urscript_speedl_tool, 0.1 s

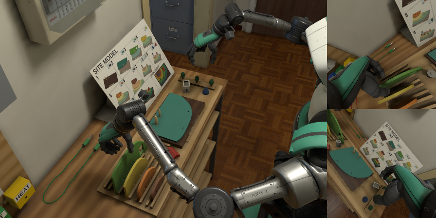R 126 758 1039, 1 100 0, -100 1 9, 60, tips 15 9 124, 24 84 126, 6 85 125, -10 40 66, -22 39 60. L -175 815 657, 13 99 -6, 90 -15 -40, 27, tips 13 -7 124, 21 -49 117, 5 -49 116, -12 -49 113, -25 -52 106. Base. Camera 973, -3 70 71, 100 4 0

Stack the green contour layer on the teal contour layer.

speedl(in_tool([0.000, 0.000, 0.000, 0.00, 0.00, 0.00]), a=5) # right
rq_move(95) # right
set_thumb([0.000, 0.000, 0.000]) # right
set_index([0.000, 0.000, 0.000]) # right
set_middle([0.000, 0.000, 0.000]) # right
set_ring([0.000, 0.000, 0.000]) # right
set_little([0.000, 0.000, 0.000]) # right
speedl(in_tool([0.000, 0.000, 0.000, 0.00, 0.00, 0.00]), a=5) # left
rq_move(208) # left
set_thumb([0.000, 0.000, 0.000]) # left
set_index([-0.001, 0.034, -0.015]) # left
set_middle([-0.004, 0.027, -0.008]) # left
set_ring([0.002, 0.018, -0.009]) # left
set_little([0.011, 0.027, -0.010]) # left
set_base([0.000, 0.000, 0.00])
